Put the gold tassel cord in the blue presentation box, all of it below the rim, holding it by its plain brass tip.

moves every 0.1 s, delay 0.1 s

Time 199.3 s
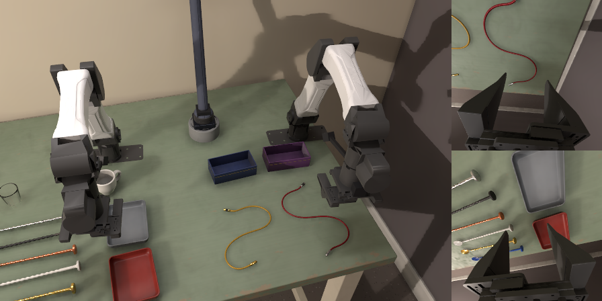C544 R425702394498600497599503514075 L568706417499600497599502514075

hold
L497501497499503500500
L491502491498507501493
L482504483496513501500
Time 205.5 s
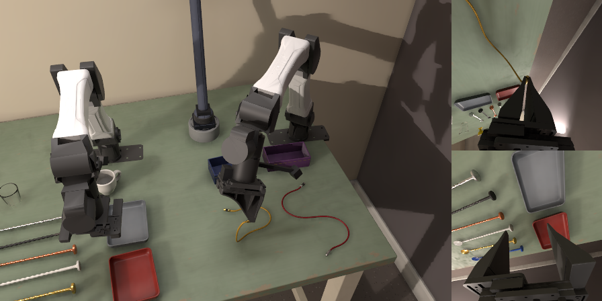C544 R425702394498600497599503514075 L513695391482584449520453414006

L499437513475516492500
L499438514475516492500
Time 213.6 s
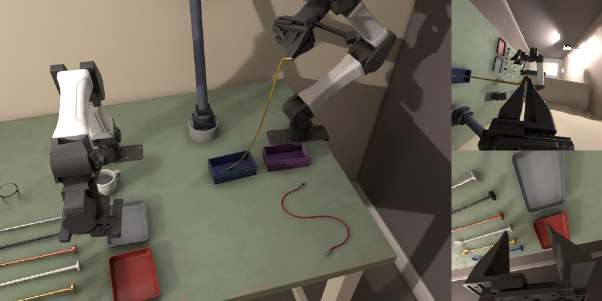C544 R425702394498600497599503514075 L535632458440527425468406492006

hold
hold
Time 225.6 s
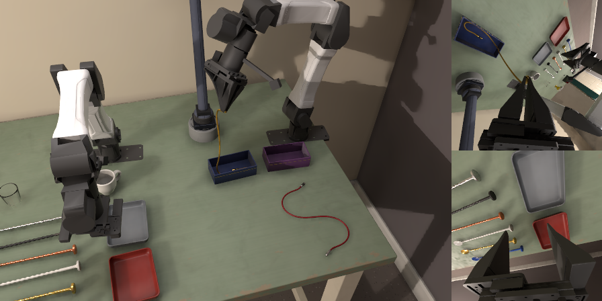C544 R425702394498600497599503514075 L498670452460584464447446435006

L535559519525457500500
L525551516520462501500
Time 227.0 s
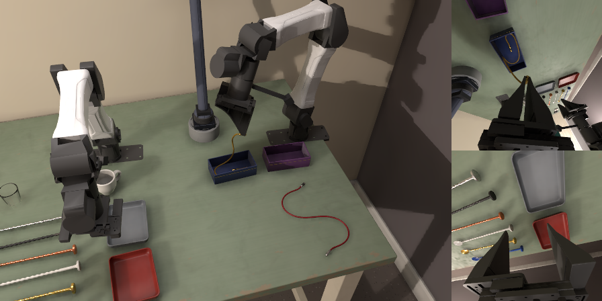C544 R425702394498600497599503514075 L510690456477593473486469406006

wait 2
L509512496504493501500
L519521492507487500500
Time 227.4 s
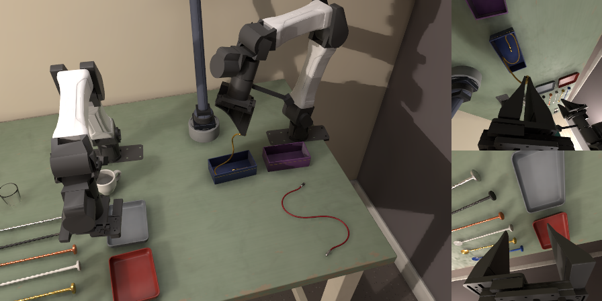C544 R425702394498600497599503514075 L510690456477593473486469406006

L529531487511480500500
L534536486513477499500
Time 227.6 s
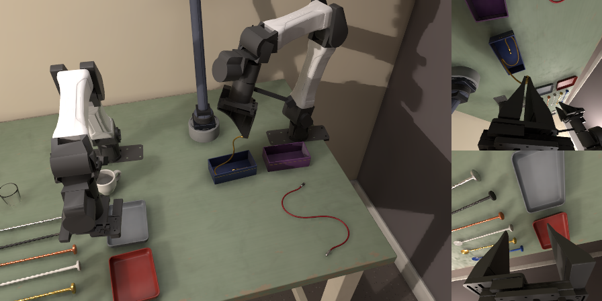C544 R425702394498600497599503514075 L513692454479594474492472404006

L527538487514477499500
L517539490514479499500
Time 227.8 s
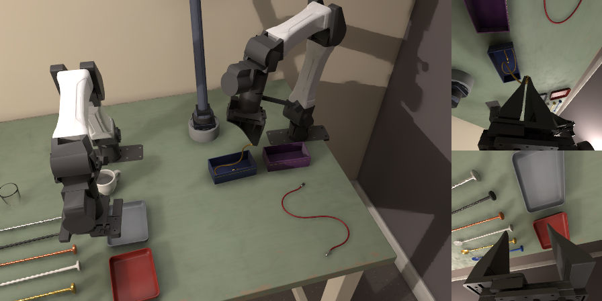C544 R425702394498600497599503514075 L520697451483596477503477403006

L499538496512483498500
L481534501509488498500
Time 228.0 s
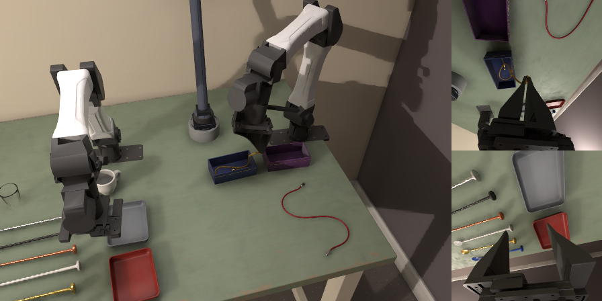C544 R425702394498600497599503514075 L523702449487597481513483402006

L459528506506491498500
L441524510504493498500
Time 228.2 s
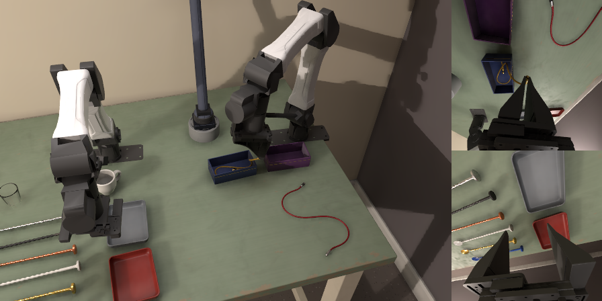C544 R425702394498600497599503514075 L522706449490598485518487402006

L433523512503493498500
L432521510502492499500
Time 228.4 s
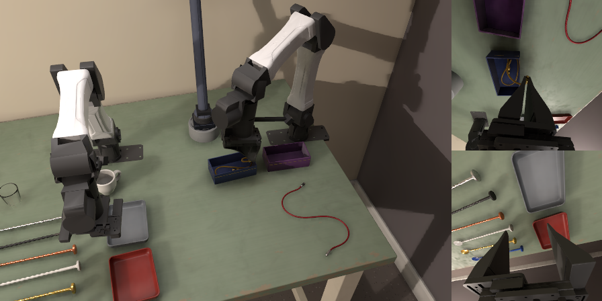C544 R425702394498600497599503514075 L515711453493599491517492402006

L445523507502490499500
L463527508503490498500
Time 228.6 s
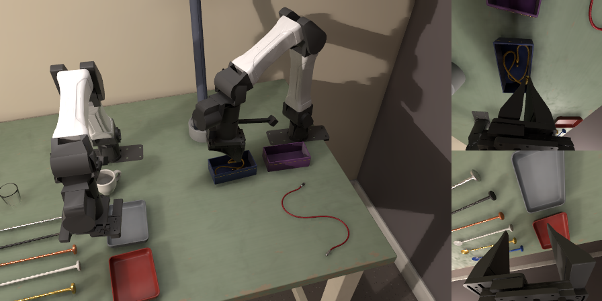C544 R425702394498600497599503514075 L505714456494600493518494402006

L482533509505490496500
L495537511506491495500
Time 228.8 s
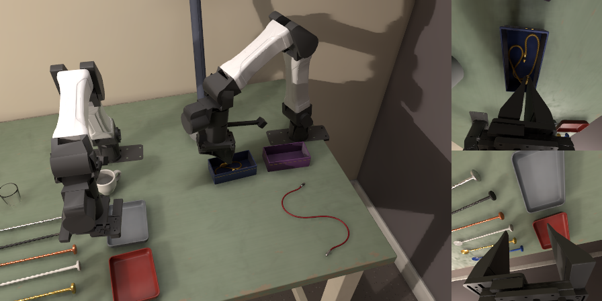C544 R425702394498600497599503514075 L501719457496600495521496402006

L501536509506492496500
L505534510506493496500
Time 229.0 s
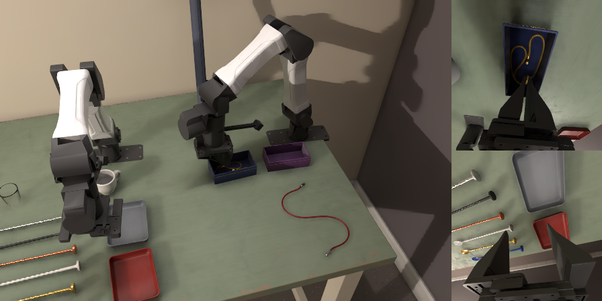C544 R425702394498600497599503514075 L500722458498600497525497403006

L505526508
L501517505
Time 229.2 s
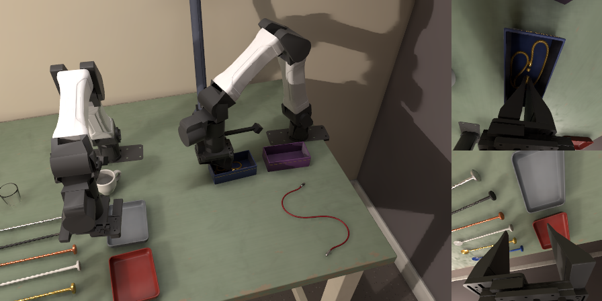C544 R425702394498600497599503514075 L501727459502600499527499404006

hold
hold
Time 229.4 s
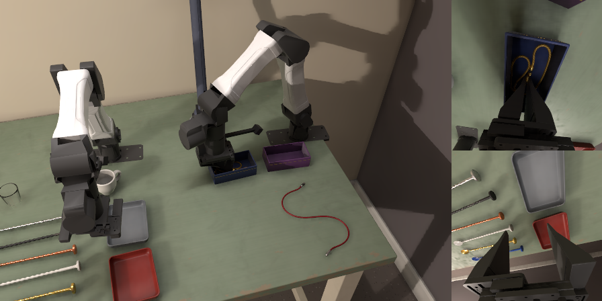C544 R425702394498600497599503514075 L502728460502600500528500404006

hold
L498508502502498501510
hold
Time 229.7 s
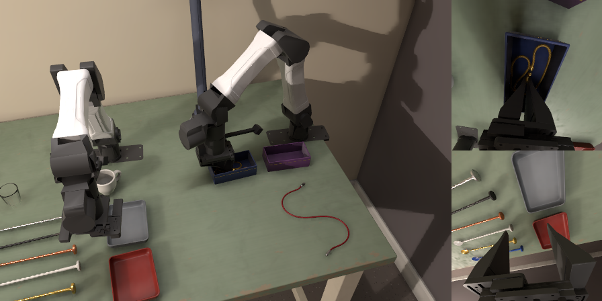C544 R425702394498600497599503514075 L502728460502600500528500404006

hold
L499508503502498500500
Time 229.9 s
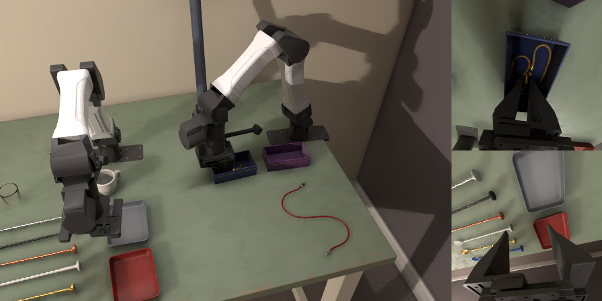C544 R425702394498600497599503514075 L501728460502600500528500404016

hold
hold
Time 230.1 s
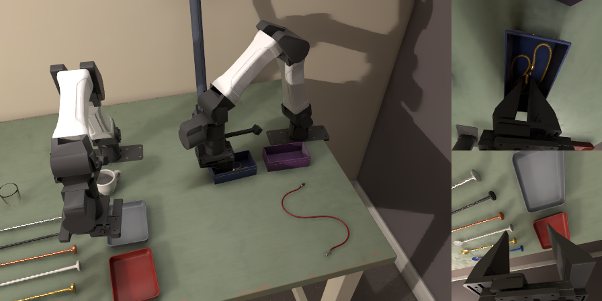C544 R425702394498600497599503514075 L501728460502600500528500404016

L500500502
L500486502
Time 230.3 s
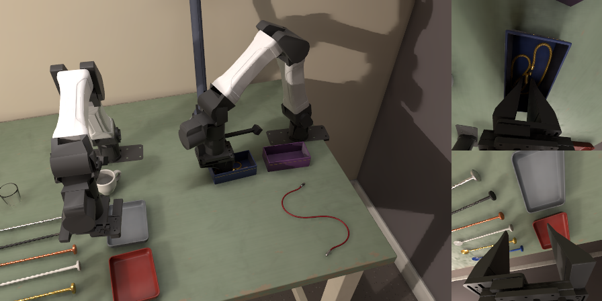C544 R425702394498600497599503514075 L501728460502600500528500404016

L500470502501499501500
L500455502
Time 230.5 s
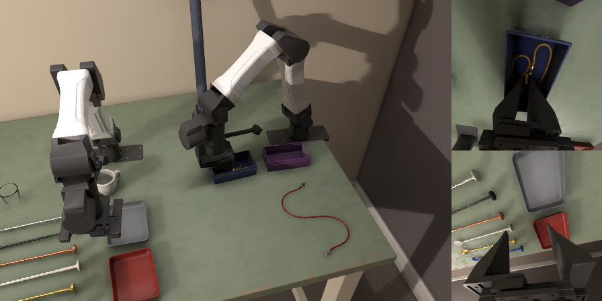C544 R425702394498600497599503514075 L501728460502600500528500404016

L498440501
L499430503
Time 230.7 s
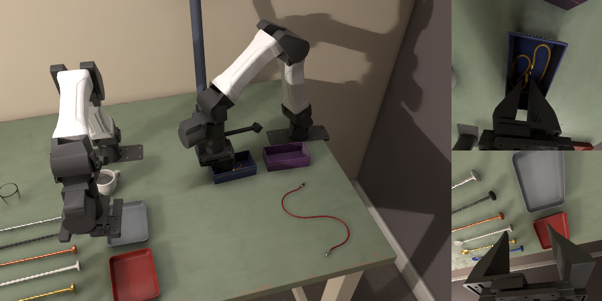C544 R425702394498600497599503514075 L501725460503600501528500404016

L502428505
L506434508
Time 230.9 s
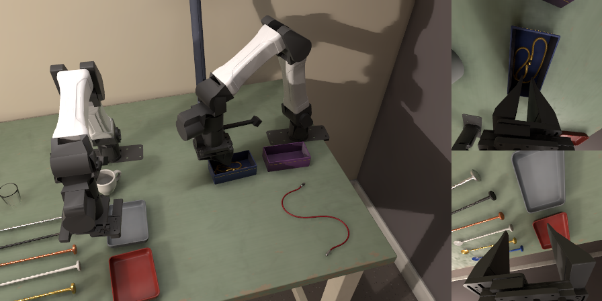C544 R425702394498600497599503514075 L500717459501600500528499404016

L509446511
L510460512
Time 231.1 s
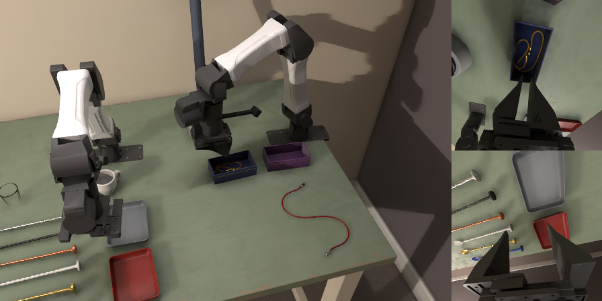C544 R425702394498600497599503514075 L498708458498600498529499404016

L509472511
L507480509
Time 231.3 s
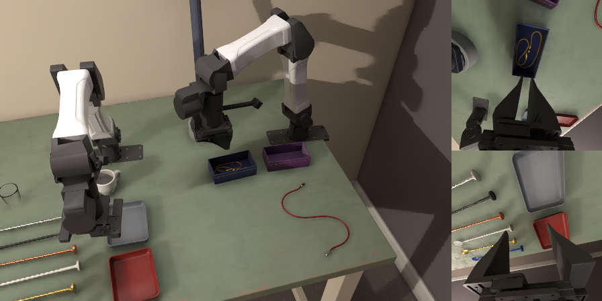C544 R425702394498600497599503514075 L499702459500600499529499404016

hold
hold
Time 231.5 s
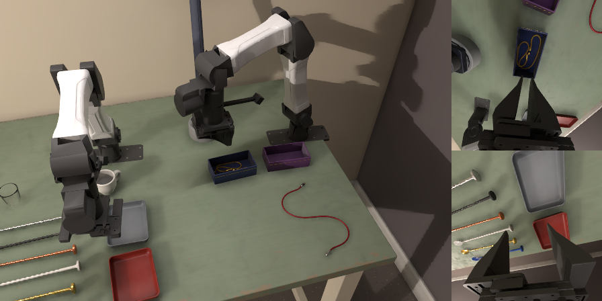C544 R425702394498600497599503514075 L501700460502600500529500404016

hold
hold
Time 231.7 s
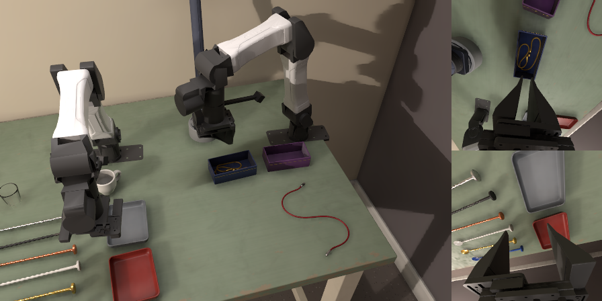C544 R425702394498600497599503514075 L501700460503600501529500404016

hold
hold
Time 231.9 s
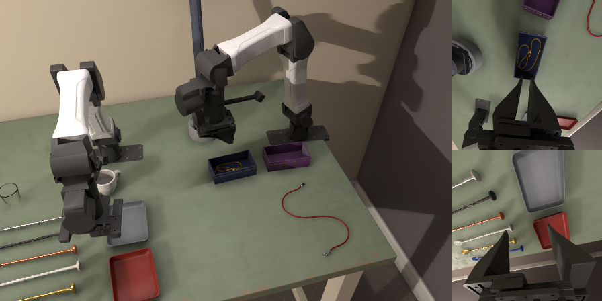C544 R425702394498600497599503514075 L502699460503600501529500404016

hold
hold
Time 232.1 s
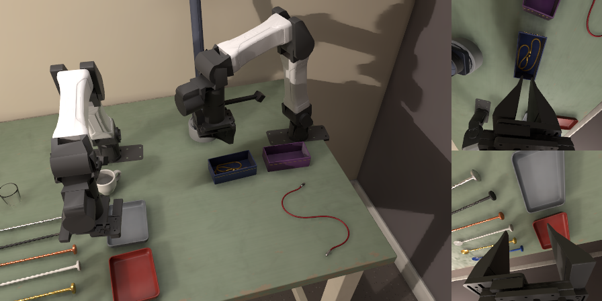C544 R425702394498600497599503514075 L502699460503600501529500404016

hold
hold
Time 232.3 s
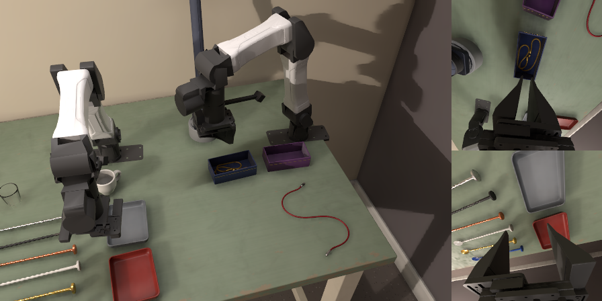C544 R425702394498600497599503514075 L502699460503600501529500404016

hold
hold
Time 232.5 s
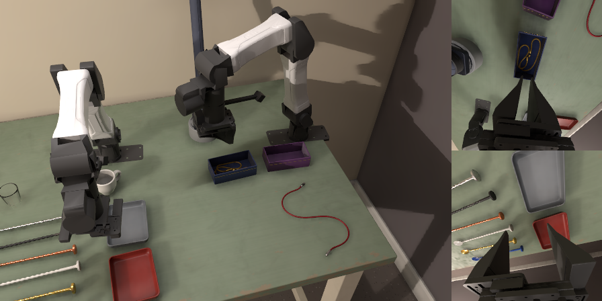C544 R425702394498600497599503514075 L502699460503600501529500404016

done
